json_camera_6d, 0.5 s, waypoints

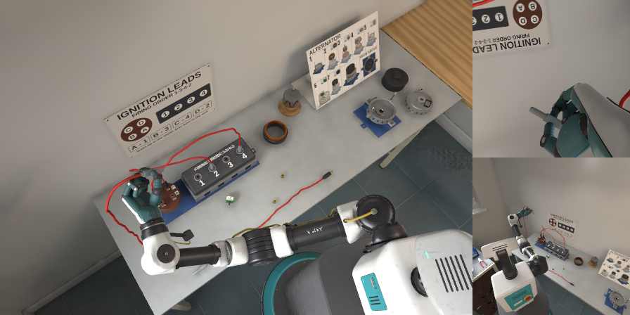R -219 24 857, 16 -98 -12, -79 -20 59, 0, tips 20 35 105, 19 56 107, 6 45 63, -10 43 56, -22 42 51. Base. Camera 1374, -1 -43 -90
{"arm": {"position": [-0.219, 0.024, 0.857], "rotation": [0.598, 0.002, 0.802, -0.786, -0.197, 0.587], "gripper": 0.000, "thumb": [0.020, 0.035, 0.105], "index": [0.019, 0.056, 0.107], "middle": [0.006, 0.045, 0.063], "ring": [-0.010, 0.043, 0.056], "little": [-0.022, 0.042, 0.051]}, "base": [0.000, 0.000, 0.000]}

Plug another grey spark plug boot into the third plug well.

{"arm": {"position": [-0.243, 0.029, 0.854], "rotation": [0.596, 0.001, 0.803, -0.788, -0.194, 0.585], "gripper": 0.000, "thumb": [0.023, 0.051, 0.096], "index": [0.022, 0.041, 0.098], "middle": [0.006, 0.045, 0.063], "ring": [-0.011, 0.043, 0.055], "little": [-0.021, 0.042, 0.050]}, "base": [-0.021, 0.001, -0.003]}
